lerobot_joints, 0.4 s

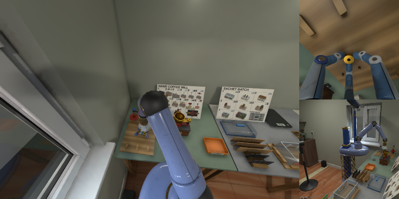R joints -34 42 -11 109 15 30 -11, 458 189 23, 0 0 -100, 91 41 0, 24, tips 0 -21 147, 17 10 146, -17 10 146. Torso joints 532. Base. Head 0 42. Camera 24 151 783, 74 0 -67, 0 -100 0
{"j1.pos": -34.1, "j2.pos": 42.2, "j3.pos": -10.9, "j4.pos": 109.0, "j5.pos": 14.9, "j6.pos": 30.3, "j7.pos": -10.9, "grip.pos": 17, "thumb_x.pos": 0.0, "thumb_y.pos": -21.3, "thumb_z.pos": 146.9, "index_x.pos": 17.3, "index_y.pos": 9.6, "index_z.pos": 146.3, "middle_x.pos": -16.6, "middle_y.pos": 9.7, "middle_z.pos": 145.7, "t1.pos": 531.6, "forward.pos": 0.0, "left.pos": 0.0, "turn_left.pos": 0.0, "pan.pos": 0.0, "tilt.pos": 41.9}

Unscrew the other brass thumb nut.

{"j1.pos": -33.7, "j2.pos": 36.3, "j3.pos": -13.5, "j4.pos": 110.7, "j5.pos": 14.3, "j6.pos": 34.7, "j7.pos": -16.8, "grip.pos": 21, "thumb_x.pos": 0.0, "thumb_y.pos": -23.3, "thumb_z.pos": 146.9, "index_x.pos": 19.5, "index_y.pos": 10.5, "index_z.pos": 146.3, "middle_x.pos": -18.8, "middle_y.pos": 10.8, "middle_z.pos": 145.8, "t1.pos": 531.8, "forward.pos": 0.0, "left.pos": 0.0, "turn_left.pos": 0.0, "pan.pos": -0.1, "tilt.pos": 41.8}
